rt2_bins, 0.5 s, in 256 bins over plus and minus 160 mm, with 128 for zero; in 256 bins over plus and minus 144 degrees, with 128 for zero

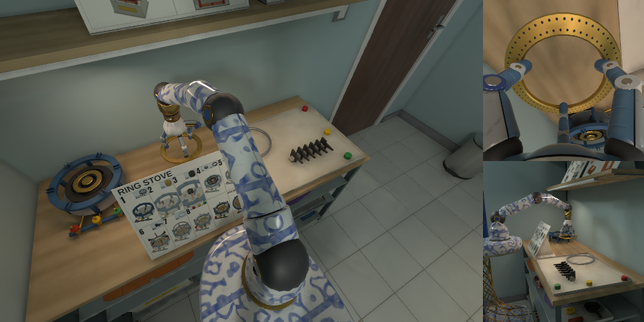R 659 77 941, -2 3 -100, -55 83 4, 106, tips 0 -62 147, 53 31 149, -52 30 150. Base. Camera 8 116 1600, 55 -28 -79, -46 -89 0

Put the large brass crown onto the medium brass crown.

0 128 128 128 128 128 128 0 128 128 128 128 128 128 128 128 128 128 133 128
